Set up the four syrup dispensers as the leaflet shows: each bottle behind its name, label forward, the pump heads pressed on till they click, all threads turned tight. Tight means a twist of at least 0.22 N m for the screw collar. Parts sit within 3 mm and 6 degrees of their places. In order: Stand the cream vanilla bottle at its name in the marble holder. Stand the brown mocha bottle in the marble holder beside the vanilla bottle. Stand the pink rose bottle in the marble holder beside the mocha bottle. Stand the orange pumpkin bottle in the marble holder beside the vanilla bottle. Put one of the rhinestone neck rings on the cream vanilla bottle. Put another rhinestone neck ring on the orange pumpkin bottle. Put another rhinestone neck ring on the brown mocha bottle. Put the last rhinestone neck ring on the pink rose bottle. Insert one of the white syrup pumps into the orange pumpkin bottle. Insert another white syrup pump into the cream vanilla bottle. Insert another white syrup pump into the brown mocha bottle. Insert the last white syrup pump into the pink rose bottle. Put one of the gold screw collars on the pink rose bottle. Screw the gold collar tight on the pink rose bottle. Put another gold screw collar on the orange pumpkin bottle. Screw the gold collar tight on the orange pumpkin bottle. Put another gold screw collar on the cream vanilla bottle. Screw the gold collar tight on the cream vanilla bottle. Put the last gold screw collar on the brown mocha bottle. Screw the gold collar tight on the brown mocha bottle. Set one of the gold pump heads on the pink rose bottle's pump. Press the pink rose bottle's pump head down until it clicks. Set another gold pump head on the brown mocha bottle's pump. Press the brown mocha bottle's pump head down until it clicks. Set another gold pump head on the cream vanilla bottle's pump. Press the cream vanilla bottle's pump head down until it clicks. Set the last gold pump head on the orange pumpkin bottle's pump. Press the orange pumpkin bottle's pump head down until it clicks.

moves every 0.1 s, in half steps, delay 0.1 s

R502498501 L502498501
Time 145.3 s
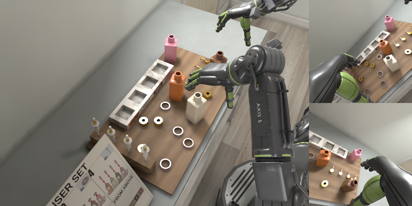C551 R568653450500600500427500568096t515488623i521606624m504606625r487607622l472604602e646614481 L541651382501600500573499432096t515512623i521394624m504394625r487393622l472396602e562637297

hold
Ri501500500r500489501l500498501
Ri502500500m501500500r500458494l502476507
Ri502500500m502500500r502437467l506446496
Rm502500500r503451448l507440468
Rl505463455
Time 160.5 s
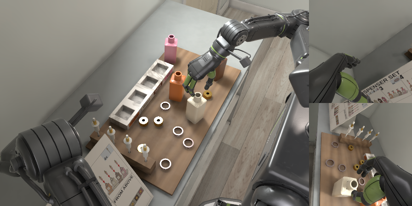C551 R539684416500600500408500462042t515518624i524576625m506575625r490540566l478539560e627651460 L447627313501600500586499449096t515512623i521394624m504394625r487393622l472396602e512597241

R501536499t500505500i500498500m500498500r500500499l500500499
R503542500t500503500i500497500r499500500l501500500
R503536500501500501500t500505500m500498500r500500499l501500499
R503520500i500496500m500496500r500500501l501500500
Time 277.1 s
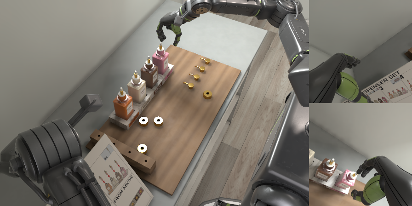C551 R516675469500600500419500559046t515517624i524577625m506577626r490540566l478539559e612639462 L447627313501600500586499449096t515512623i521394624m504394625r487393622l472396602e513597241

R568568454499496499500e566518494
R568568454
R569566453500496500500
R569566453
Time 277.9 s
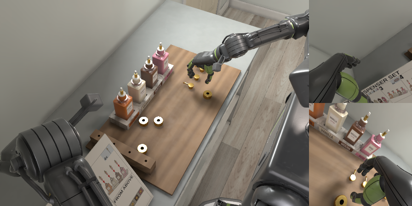C551 R547706448500600500416500555051t515514624i524580625m506580626r490540566l478539559e641646456 L447627313501600500586499449096t515512623i521394624m504394625r487393622l472396602e513597241

R533530476
R517516488
R507506496
hold
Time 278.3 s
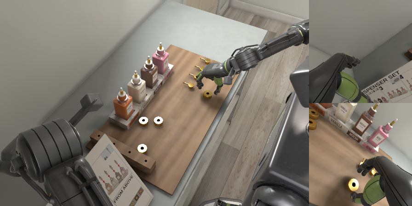C551 R555714443499600500416500554051t515514624i524580625m506580626r490540566l478539559e646646454 L447627313501600500586499449096t515512623i521394624m504394625r487393622l472396602e513597241

hold
hold
R501498499
R501506499t500504500i500499500m500498499
R501520499t500509499i500496500m500496499r500500499l501500499
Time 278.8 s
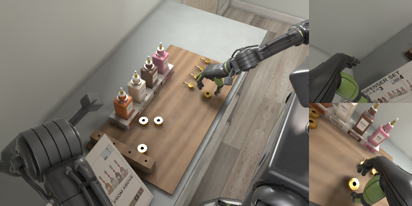C551 R555714443500600500416500554051t515514624i524580625m506580626r490540566l478539559e646646454 L447627313501600500586499449096t515512623i521394624m504394625r487393622l472396602e513597241

R501528499t500504500i500498500m500498500r500501500l501500500
R503530500t500508499i499495499m500495499r500501498l500501499
R501522501t500507500i500490500m500491500r500500501l500500501
R501508499501498499500t500509500i500489500m500489500
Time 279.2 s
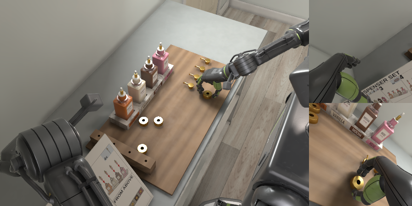C551 R555720443500600500416500554037t515522624i523575625m506575624r490541565l479539559e645647455 L447627313501600500586499449096t515512623i521394624m504394625r487393622l472396602e513597241

R501500499t500500501i500496501m500497501
R501498499500500500500t500504499i499502499m500501499r500500499l500500499
Rt501512497i499500499m500499498r500500497l500500497
Rt501516496i499496499m500496498l501500497
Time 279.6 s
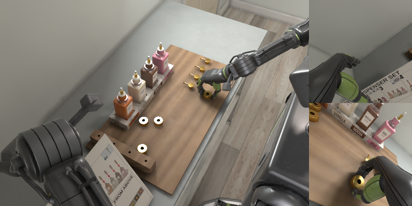C551 R555721443500600500415500553031t515525624i523571625m506571625r490540566l479539559e644648455 L447627313501600500586499449096t515512623i521394624m504394625r487393622l472396602e513597241

Rt501512497i500494499m500494498r500500497l501501497
Rt501513497i499490498m500490498r500500497
R499486501500496500500r500500497l500500498
R493464504500488500500r500500497l500500498
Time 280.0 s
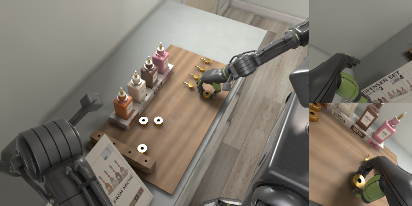C551 R555721443500600500415500553029t515527624i524571625m506571625r490540562l479540555e644648455 L447627313501600500586499449096t515512623i521394624m504394625r487393622l472396602e513597241

R479444513500474500500t501515496i499492499m500492498r500500497l500500498
R460430528500458500500
R446422540500448500500r500501498l500501498
R442418541500444500500
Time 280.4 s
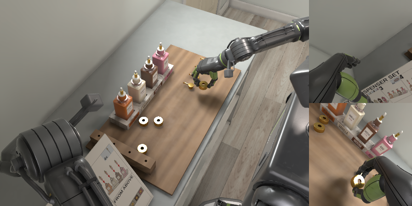C551 R548708448501600500405501531029t515526624i524570626m506570625r491540559l479540553e646646454 L447627313501600500586499449096t515512623i521394624m504394625r487393622l472396602e513597241

R442420541499444501500
R442420541499444501500i499493498r499501499l500501499e441484521 Le501500499
R443418540500444500500
R443416537501444501500
